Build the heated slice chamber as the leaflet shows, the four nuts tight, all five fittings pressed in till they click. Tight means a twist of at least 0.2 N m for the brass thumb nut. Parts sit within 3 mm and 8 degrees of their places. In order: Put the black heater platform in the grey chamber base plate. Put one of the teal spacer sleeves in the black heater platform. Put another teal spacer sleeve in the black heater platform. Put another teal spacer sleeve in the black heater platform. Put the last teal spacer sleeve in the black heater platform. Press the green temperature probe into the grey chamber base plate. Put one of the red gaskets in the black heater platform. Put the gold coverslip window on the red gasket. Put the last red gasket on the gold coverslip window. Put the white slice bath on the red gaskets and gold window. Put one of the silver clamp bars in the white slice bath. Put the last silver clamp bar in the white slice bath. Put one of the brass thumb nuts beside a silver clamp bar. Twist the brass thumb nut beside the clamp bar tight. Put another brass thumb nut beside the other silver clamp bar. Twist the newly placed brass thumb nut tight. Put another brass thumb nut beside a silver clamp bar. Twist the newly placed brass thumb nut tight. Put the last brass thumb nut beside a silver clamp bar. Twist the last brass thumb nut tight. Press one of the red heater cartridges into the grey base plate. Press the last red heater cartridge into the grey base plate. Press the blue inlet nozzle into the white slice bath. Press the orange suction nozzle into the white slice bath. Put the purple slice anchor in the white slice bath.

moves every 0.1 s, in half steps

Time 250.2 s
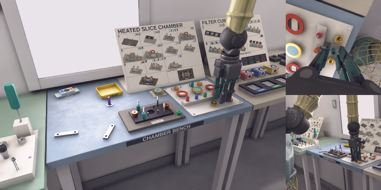C529 R575605430499600500537500407026e588428420

hold
hold
hold
hold
hold
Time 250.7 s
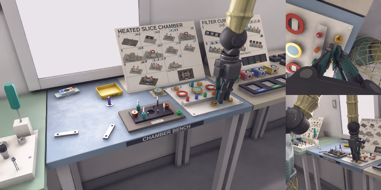C529 R575605430499600500537500407007e588428420

hold
R498480499
R492460497
R471452488
R446456478
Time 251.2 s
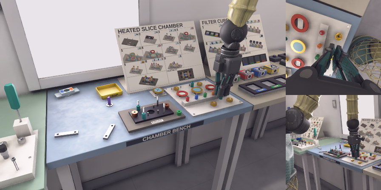C529 R572598429499600500537501407007e600424418

R420466473e495486483
R408472468e477492487
R406476467e466496488
R405476466e466498488
R405478466e466500491
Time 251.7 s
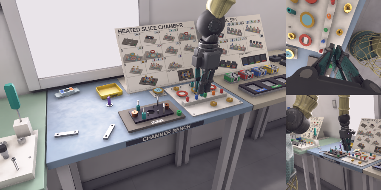C529 R549590420500600501537501407007e592420412

R405476466
R405476466
R406478467
R412484469
R421490474
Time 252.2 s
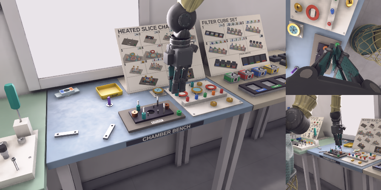C529 R524585411500600501537501407007e580420408

R442504480
R460516486
R482522494
R494520498
R501514498
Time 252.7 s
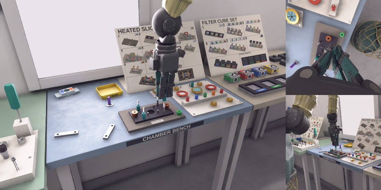C529 R515588408500600500537500407007e570423408

hold
R500502500
hold
hold
hold
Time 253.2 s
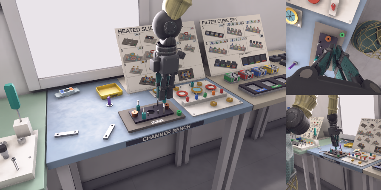C529 R515589408500600500537500407007e569423408

R500502497
R500506497
R500508500498500499500
R500510500
R500510500
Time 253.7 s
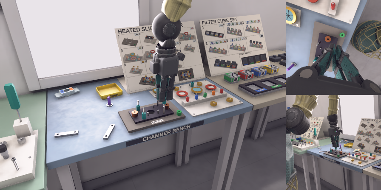C529 R515591408500600500537500407007e568425408

R501512498e489506504
Re493504502
hold
hold
R498518499
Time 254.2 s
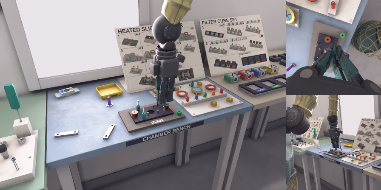C529 R515593408500600500537500407007e566425409

R498538499
R498540499
R500530500e472518503
R500518500e480512500
R500510500502500501512e487506497
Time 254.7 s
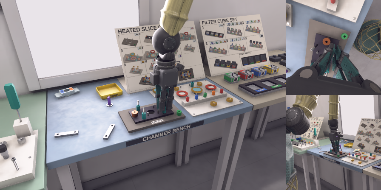C529 R515601408500600499537500407007e558430409

R498506499
hold
hold
hold
hold
R501474498
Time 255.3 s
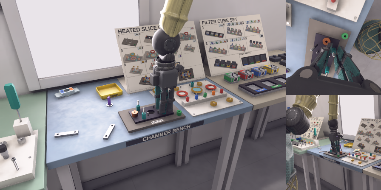C529 R515601408500600500537500407019e556430408

R503448500
R508430506
R515430520498502499507
R532454550
R551484578500502500500e589508545
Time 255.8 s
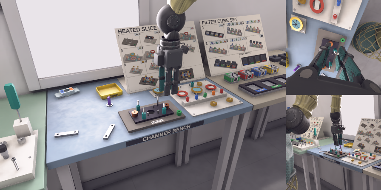C529 R520586415500600500536500407026e578423412

R559504590500504500500e581520549
R559510593e575524547
R559510593501502498500e572526541
R561510591501502498500
R561512591501504498500
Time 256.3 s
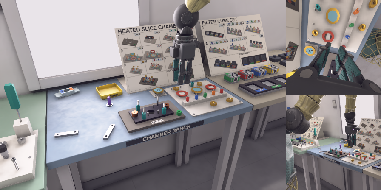C529 R536588440500600499534499406026e600430424

R559512593
R559512593501502498500e568532530
R559512590503504500500e566534529
R554516580e551530525
R542520566501502498500e531528522
